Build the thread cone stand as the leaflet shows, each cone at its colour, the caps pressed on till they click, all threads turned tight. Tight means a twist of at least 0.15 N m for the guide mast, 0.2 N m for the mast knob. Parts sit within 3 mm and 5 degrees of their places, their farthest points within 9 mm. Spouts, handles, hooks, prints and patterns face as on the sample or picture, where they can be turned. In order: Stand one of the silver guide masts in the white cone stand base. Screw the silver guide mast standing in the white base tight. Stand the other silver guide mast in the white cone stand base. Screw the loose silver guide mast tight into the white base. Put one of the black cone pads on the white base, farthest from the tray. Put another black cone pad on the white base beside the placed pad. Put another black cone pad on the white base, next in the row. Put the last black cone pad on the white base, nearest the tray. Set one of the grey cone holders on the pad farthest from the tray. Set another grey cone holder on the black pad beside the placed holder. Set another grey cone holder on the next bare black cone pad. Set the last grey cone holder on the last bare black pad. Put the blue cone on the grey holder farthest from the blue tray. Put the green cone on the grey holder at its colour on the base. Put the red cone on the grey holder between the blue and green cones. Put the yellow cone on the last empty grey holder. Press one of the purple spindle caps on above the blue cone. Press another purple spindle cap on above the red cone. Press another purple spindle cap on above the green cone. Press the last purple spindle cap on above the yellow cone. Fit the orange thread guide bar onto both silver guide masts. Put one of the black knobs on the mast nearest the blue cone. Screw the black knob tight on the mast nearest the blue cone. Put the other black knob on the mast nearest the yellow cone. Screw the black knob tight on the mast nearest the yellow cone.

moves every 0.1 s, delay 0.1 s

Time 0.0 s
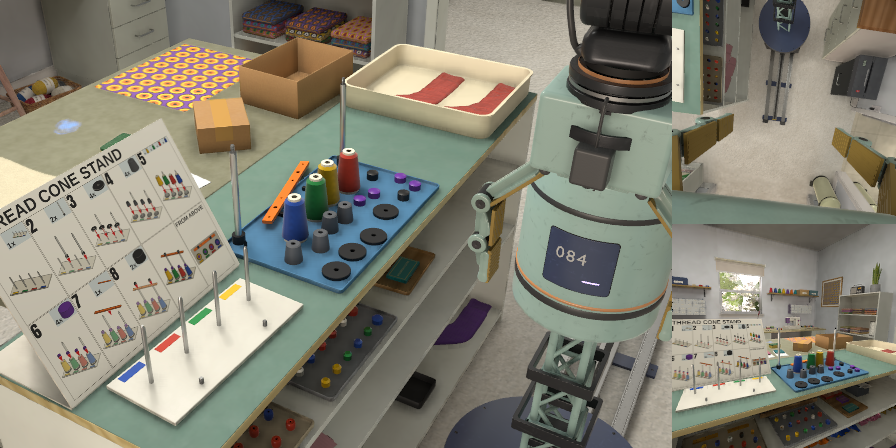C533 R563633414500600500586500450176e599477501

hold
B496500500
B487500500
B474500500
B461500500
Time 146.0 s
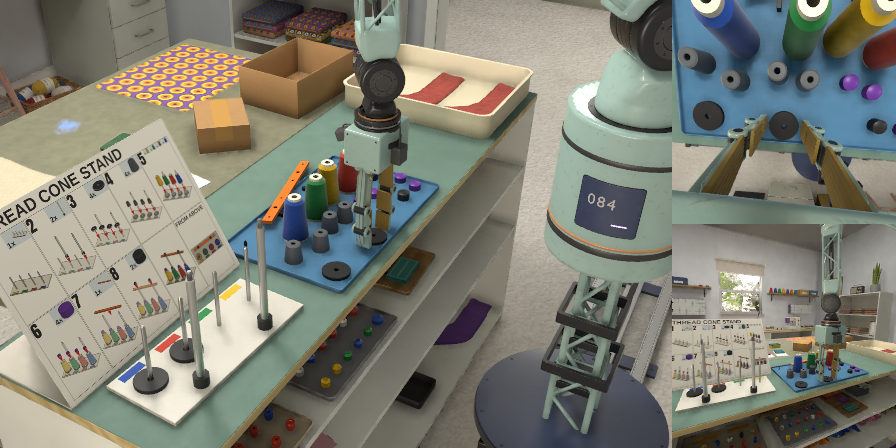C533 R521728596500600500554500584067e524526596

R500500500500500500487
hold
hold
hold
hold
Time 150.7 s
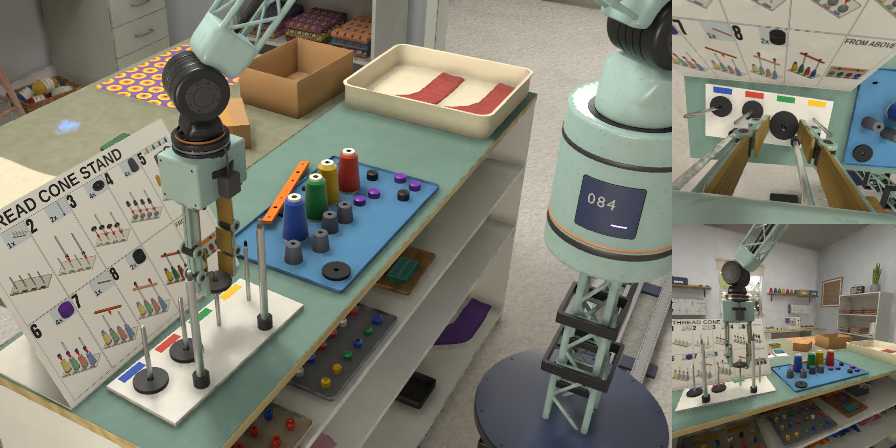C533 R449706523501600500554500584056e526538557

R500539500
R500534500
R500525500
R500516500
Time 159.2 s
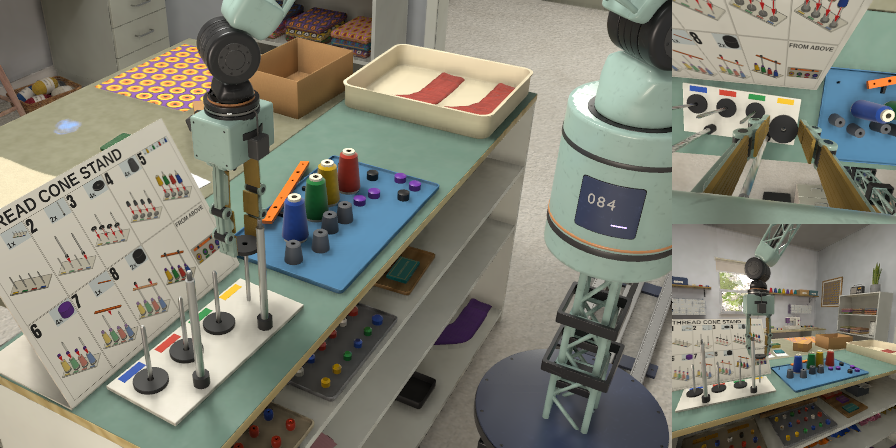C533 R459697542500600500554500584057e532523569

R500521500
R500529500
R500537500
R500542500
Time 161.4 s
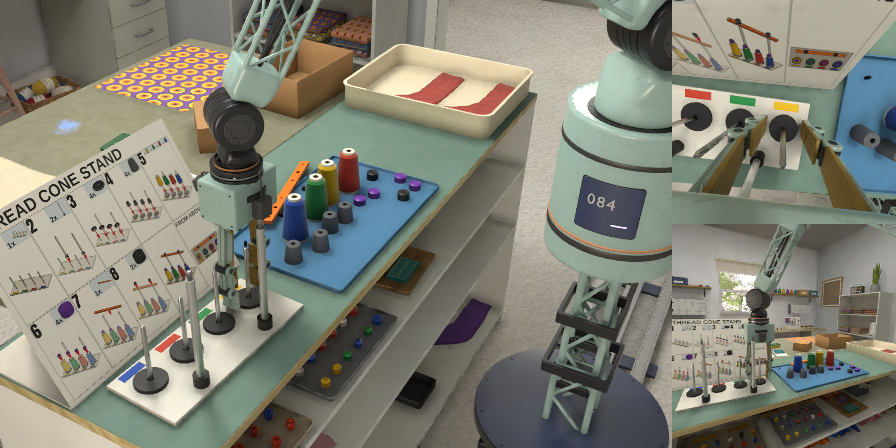C533 R459724542500600500554500584067e520542565

R500458500
R501450501
R504448504500499499500
R509453512500497499500
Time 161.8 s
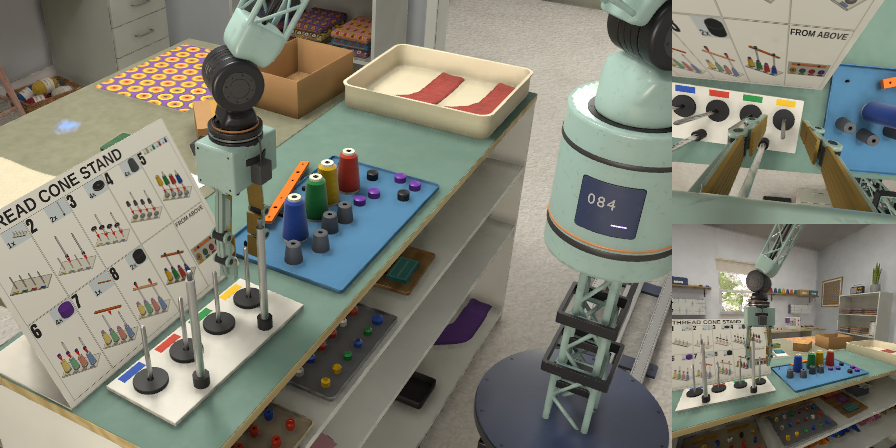C533 R459709542499600500554501584067e528530567

R516462521501496499500
R523476531501494499500
R530489538500492498500
R532503542500490498500
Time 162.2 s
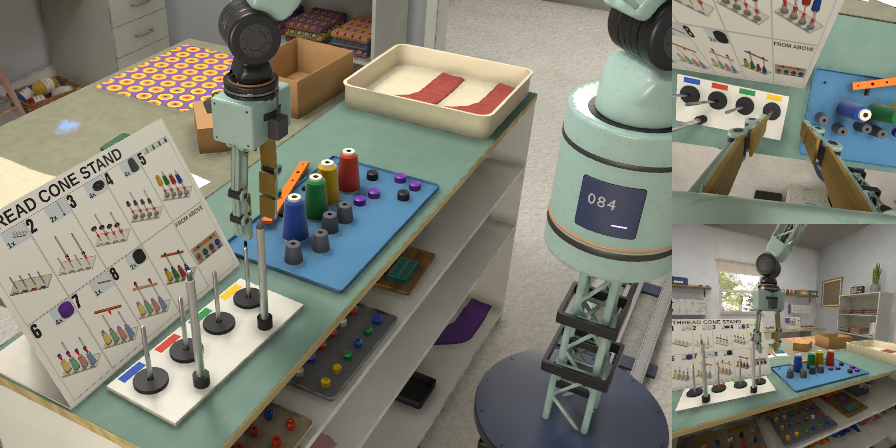C533 R466692550498600500549501587067e537516574

R533510543501490499500
R533516542501490499500
R532519541501491498500
R531522540501491498500
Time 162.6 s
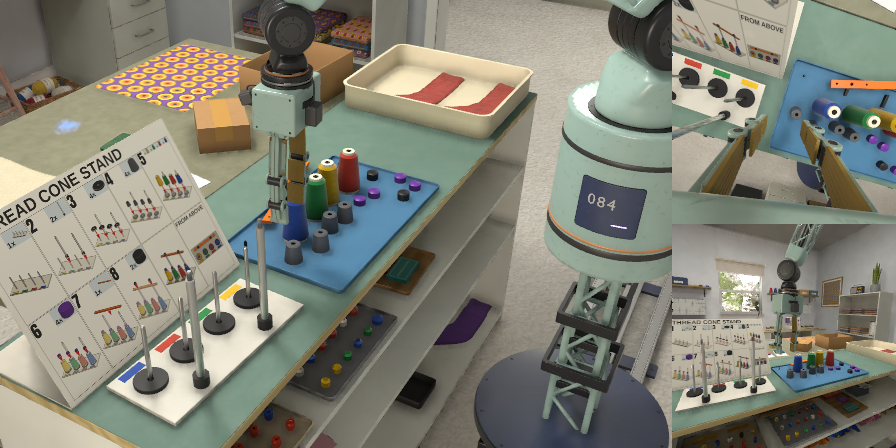C533 R479695568498600499536502593067e540510584

R529526537502492499500
R524529530502494499500
R517529521501495499500
R510526512
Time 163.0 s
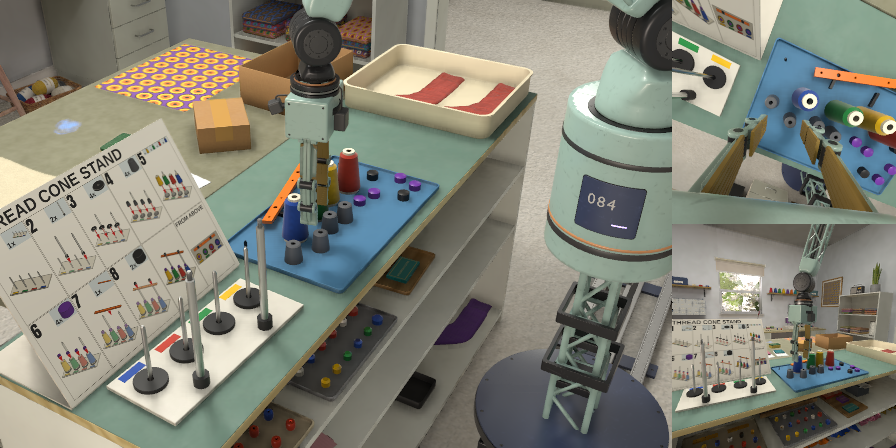C533 R492707584499600499524501597067e536512592

R505520506501499499500
R502512502
R500507500
hold
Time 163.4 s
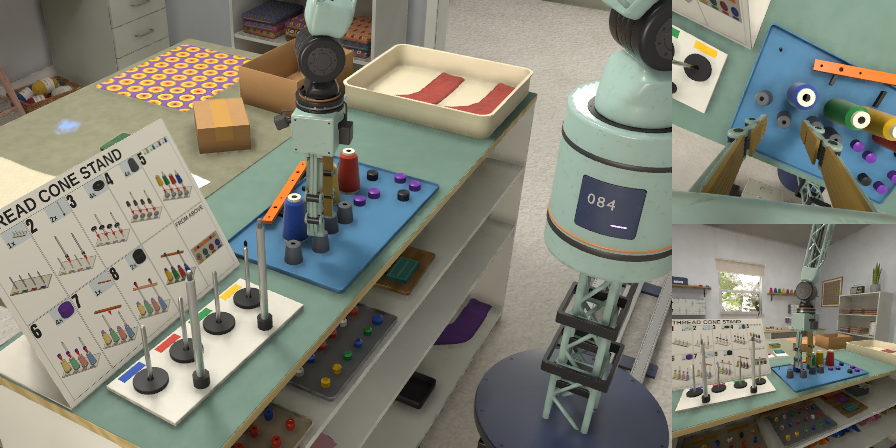C533 R494715586500600500522500598067e531518593

hold
hold
hold
R500500500500500500480
hold
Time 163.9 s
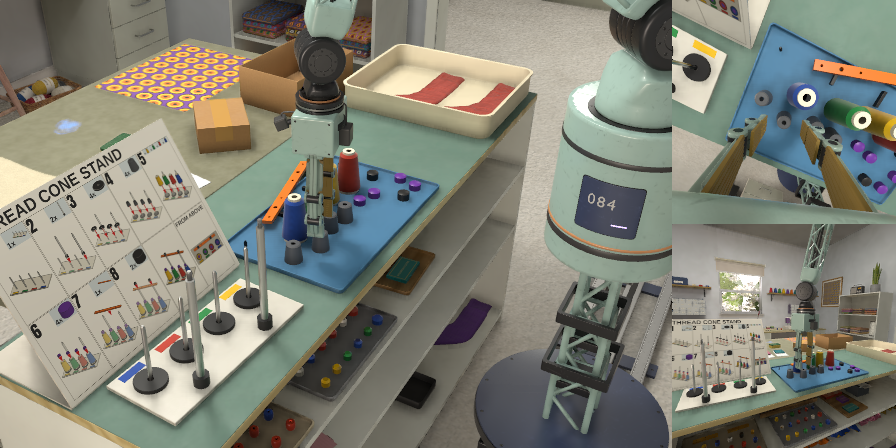C533 R494715586500600500522500598067e530518592

hold
hold
hold
hold
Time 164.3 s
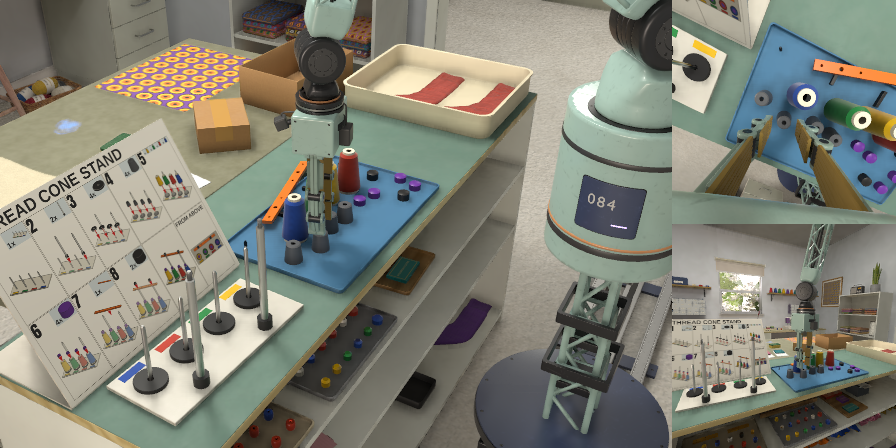C533 R494715586500600500522500598047e530518592

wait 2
R500507500
R500514500
R500522500
R500524500
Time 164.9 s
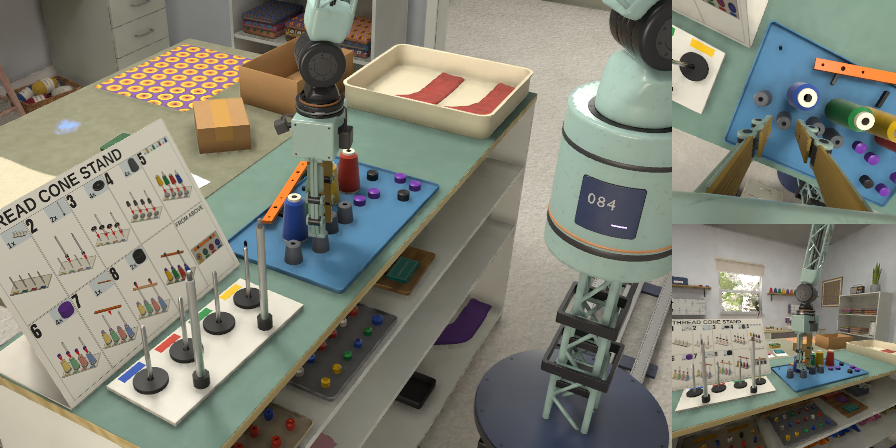C533 R494717586500600500522500598047e529521592

R500521500
R500516500
R501508500
R500505500
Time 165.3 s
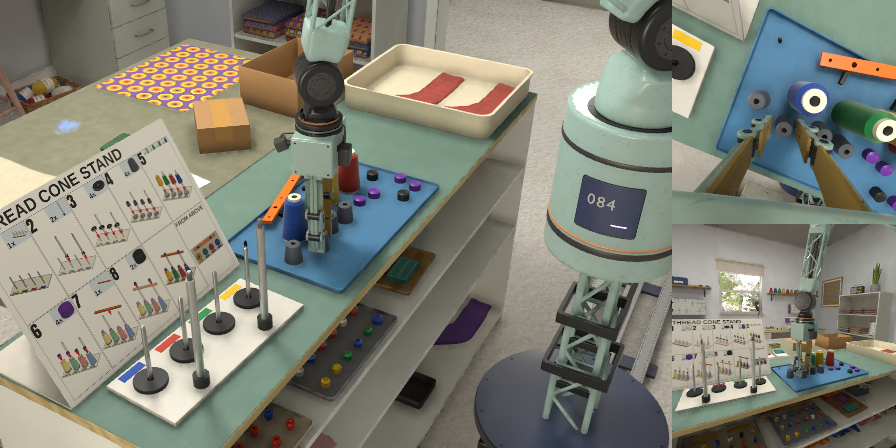C533 R494726586501600500522500598047e523528591

R500502500
hold
hold
R500500500500500500486
hold
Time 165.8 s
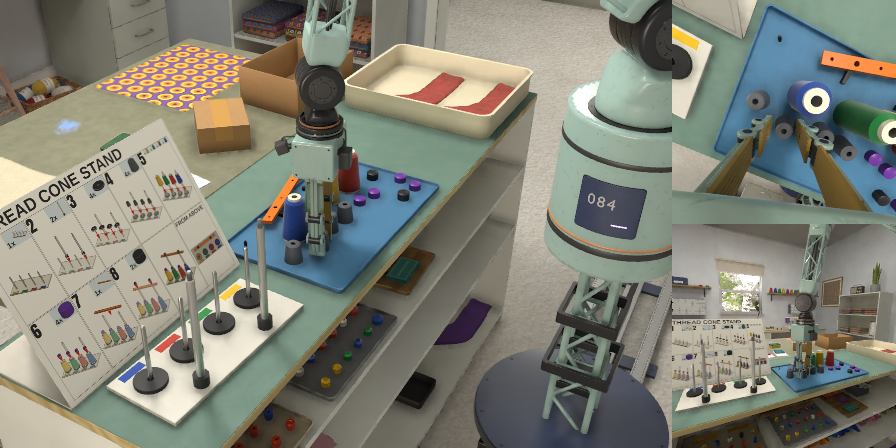C533 R494728586500600500522500598047e522529591

hold
hold
hold
R500500500500500500495
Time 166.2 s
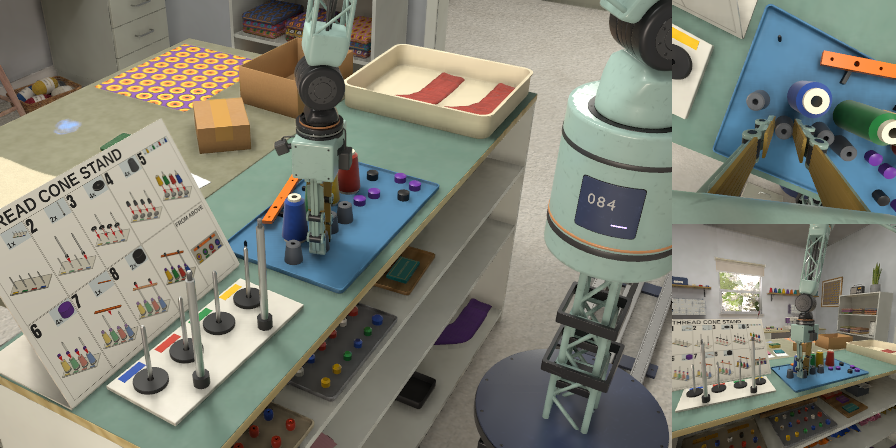C533 R494728586500600500522500598036e522529591

hold
hold
R500490499
R499479498
